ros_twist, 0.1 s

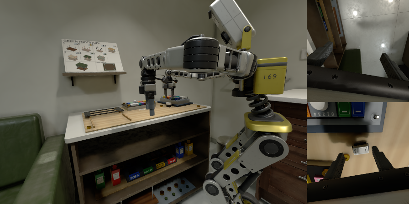R 563 -211 900, 0 0 -100, -97 24 0, 63. L 403 364 926, 0 0 -100, -65 76 0, 110. Base. Camera 68 889 1075, 51 -84 -18, -86 -51 -4

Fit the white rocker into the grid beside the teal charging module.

right_twist: {linear: {x: -0.001, y: 0.042, z: -0.053}, angular: {x: -0.01, y: 0.00, z: -0.08}}
right_gripper: {position: 0.063}
left_twist: {linear: {x: 0.000, y: 0.000, z: 0.000}, angular: {x: 0.00, y: 0.00, z: 0.00}}
left_gripper: {position: 0.110}
cmd_vel: {linear: {x: 0.000, y: 0.000}, angular: {z: 0.00}}
